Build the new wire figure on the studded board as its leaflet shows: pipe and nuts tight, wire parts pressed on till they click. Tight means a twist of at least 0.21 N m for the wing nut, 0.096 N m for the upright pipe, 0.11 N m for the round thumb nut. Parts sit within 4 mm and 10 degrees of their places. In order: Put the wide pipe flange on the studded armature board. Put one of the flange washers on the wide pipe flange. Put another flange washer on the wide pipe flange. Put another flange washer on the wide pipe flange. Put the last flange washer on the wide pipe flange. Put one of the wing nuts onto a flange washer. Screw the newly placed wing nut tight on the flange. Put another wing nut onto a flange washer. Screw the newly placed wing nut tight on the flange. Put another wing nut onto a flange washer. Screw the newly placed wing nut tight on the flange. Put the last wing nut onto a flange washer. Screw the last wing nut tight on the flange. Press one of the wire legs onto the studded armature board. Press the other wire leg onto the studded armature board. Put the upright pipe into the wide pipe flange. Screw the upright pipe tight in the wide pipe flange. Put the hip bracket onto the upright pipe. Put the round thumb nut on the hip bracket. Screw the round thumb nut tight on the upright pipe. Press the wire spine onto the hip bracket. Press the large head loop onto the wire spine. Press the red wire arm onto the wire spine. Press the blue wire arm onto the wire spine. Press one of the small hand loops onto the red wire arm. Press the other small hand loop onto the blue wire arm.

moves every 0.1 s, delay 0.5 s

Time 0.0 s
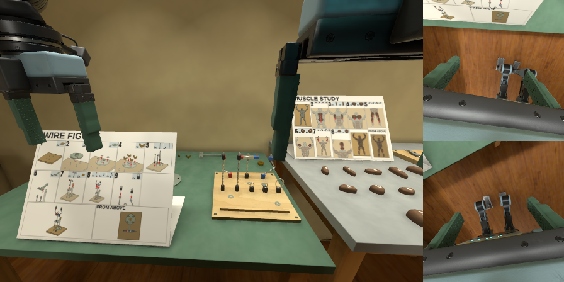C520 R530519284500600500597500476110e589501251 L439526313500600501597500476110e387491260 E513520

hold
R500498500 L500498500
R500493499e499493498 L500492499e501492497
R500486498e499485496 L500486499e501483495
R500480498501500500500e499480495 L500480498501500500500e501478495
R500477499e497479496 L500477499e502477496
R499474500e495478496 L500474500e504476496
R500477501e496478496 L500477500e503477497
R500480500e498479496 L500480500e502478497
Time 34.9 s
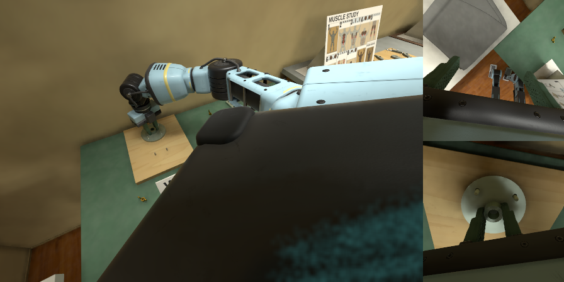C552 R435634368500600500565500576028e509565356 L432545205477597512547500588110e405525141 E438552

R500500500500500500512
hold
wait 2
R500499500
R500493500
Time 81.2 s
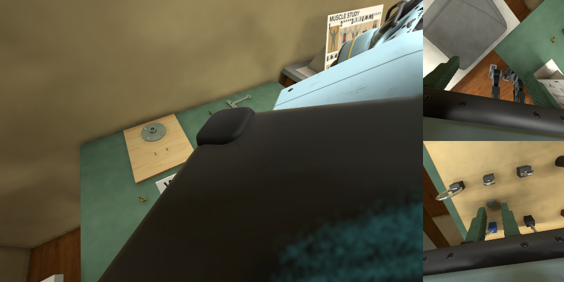C552 R620632390500600500411500454025e598525338 L432544205477597512547500588110e405524141 E438552

Re512514488
Re511515488
Re511516486
R500500501e510519487
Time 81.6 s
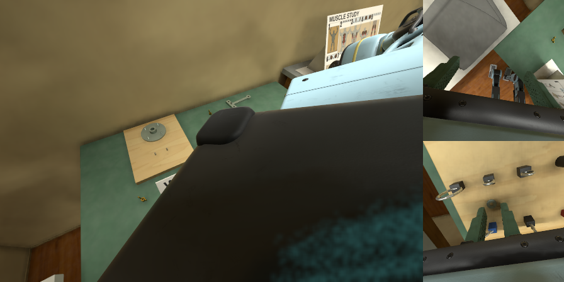C552 R620633390500600500411500454025e604529333 L432544205477597512547500588110e405524141 E438552

Re508518488
Re507520489
R500499500e507523488
Re505522489
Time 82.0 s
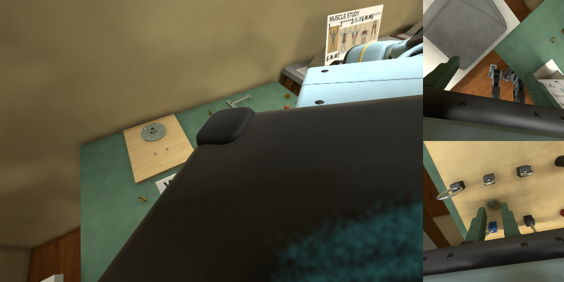C552 R620632390500600500411500454025e609535327 L432544205477597512547500588110e405524141 E438552

Re504523490
Re502526491
Re500526492
hold
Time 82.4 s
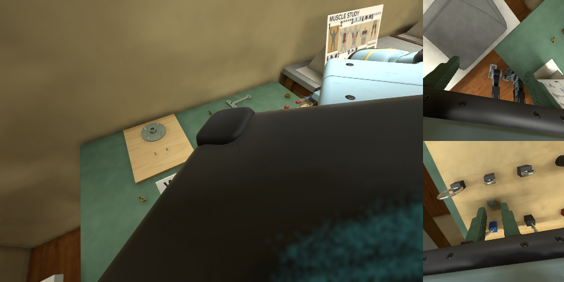C552 R620632390500600500411500454025e613543322 L432544205477597512547500588110e405524141 E438552

R500500500
hold
hold
hold
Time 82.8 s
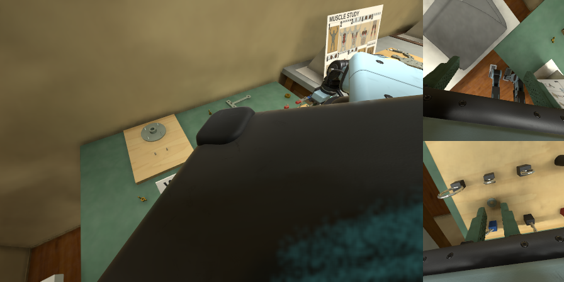C552 R620632391500600500411500454025e615554317 L432544205477597512547500588110e405524141 E438552

R501501499
R502503498
R503504498
R502505499e500505499
R501505499e500505497
R500505500e499504499
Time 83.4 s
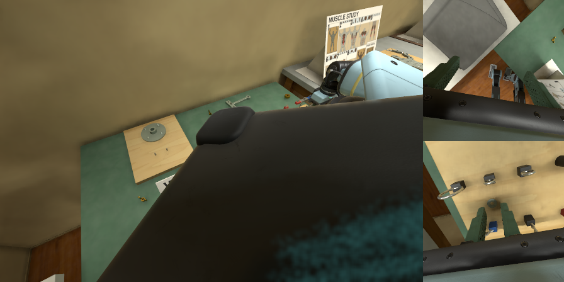C552 R620633390500600500411500454025e614558316 L432545205477597512547500588110e405525141 E438552

R500505500
R500506500
R500505500
R499504501
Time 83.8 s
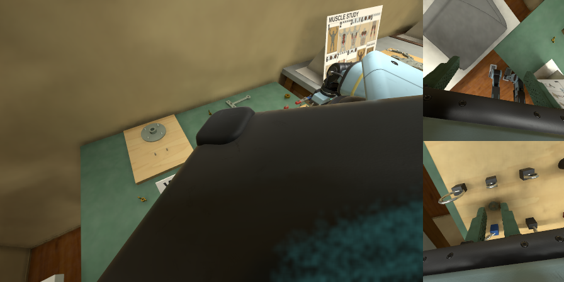C552 R621634390500600500411500454025e615559316 L432544205477597512547500588110e405524141 E438552

R500503500
R500500500
hold
hold
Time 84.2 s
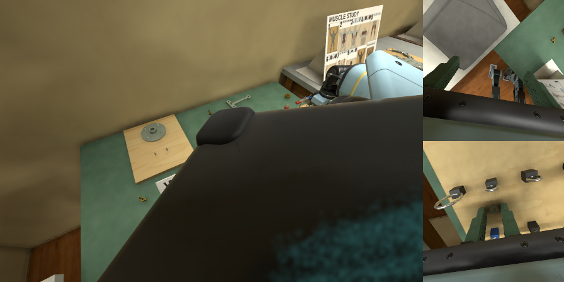C552 R621637389500600500411500454025e614560316 L432544205477597512547500588110e405524141 E438552

hold
hold
hold
hold
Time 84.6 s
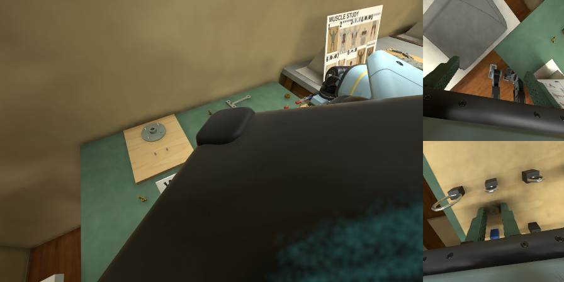C552 R621637390500600500411500454025e614561316 L432544205477597512547500588110e405524141 E438552

R500501500500500500497
hold
R500501500500500500497
hold
R500501500500500500497
hold
R500501500500500500497
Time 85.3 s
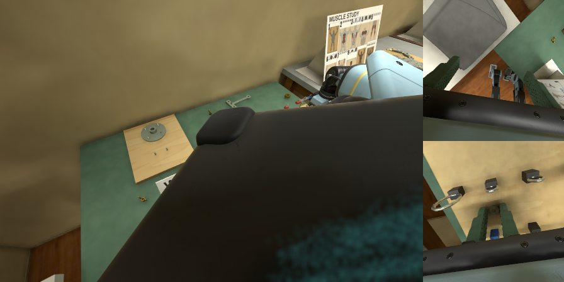C552 R621637390500600500411500454022e614561316 L432544205477597512547500588110e405524141 E438552

hold
hold
R500498500
R500494500
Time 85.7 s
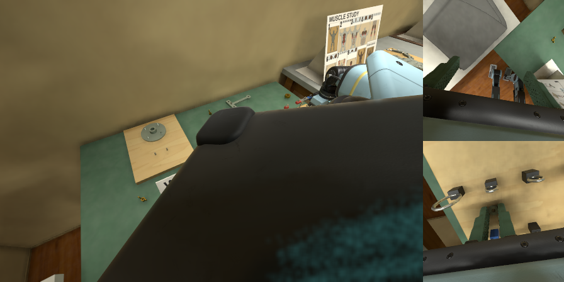C552 R621637390500600500411500454017e614561316 L432544205477597512547500588110e405524141 E438552

R500483500
R500471500
R500459500e506483494 Le500500501
R498452500e505482494 Le500500500
R493454499500497500500e504482496
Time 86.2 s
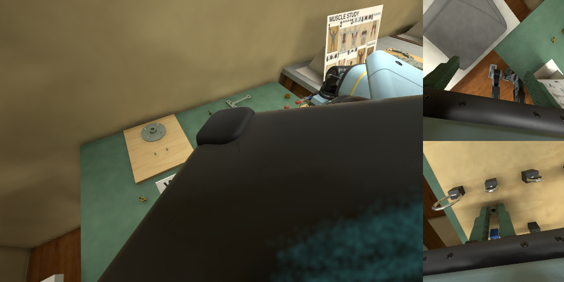C552 R621637389500600500411500454016e614560316 L432544205477597512547500588110e405524141 E438552

R485462498500493500500
R470469497500488500500
R457475496499483500500
R451482495499479500500e499495504
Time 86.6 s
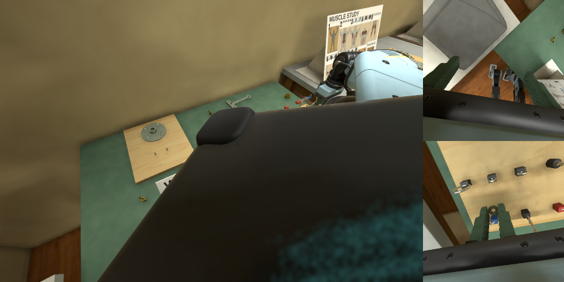C552 R621622390500600500411500454016e616555314 L432544205477597512547500588110e405524141 E438552

R448486495500477501500e498499506
R447489495500475501500e496498510
R447492495499475500500e494498513
R447494495500476500500e492498517
